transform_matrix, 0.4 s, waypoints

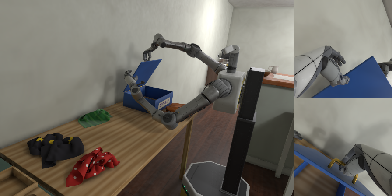R 775 10 1185, -10 0 -100, 100 1 -10, 0, tips 18 48 132, 22 59 136, 5 53 133, -12 59 131. L 780 222 1107, 29 -94 18, -79 -34 -50, 44, tips 14 -21 134, 25 -81 136, 6 -81 136, -12 -82 132. Base. Camera -115 1577 1426, 46 -83 -31, -86 -50 7
right matrix: -0.008 0.995 -0.098 0.775 1.000 0.008 0.003 0.010 0.004 -0.098 -0.995 1.185; gripper: 0.000; thumb: 0.018 0.048 0.132; index: 0.022 0.059 0.136; middle: 0.005 0.053 0.133; ring: -0.012 0.059 0.131
left matrix: -0.534 -0.793 0.293 0.780 -0.006 -0.344 -0.939 0.222 0.845 -0.503 0.179 1.107; gripper: 0.044; thumb: 0.014 -0.021 0.134; index: 0.025 -0.081 0.136; middle: 0.006 -0.081 0.136; ring: -0.012 -0.082 0.132
base: 0.000 0.000 0.000

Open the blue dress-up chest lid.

right matrix: -0.008 0.996 -0.088 0.773 1.000 0.008 -0.001 0.011 0.000 -0.088 -0.996 1.191; thumb: 0.020 0.069 0.122; index: 0.021 0.039 0.127; middle: 0.005 0.047 0.129; ring: -0.012 0.056 0.130
left matrix: -0.535 -0.793 0.293 0.779 -0.006 -0.344 -0.939 0.219 0.845 -0.504 0.179 1.108
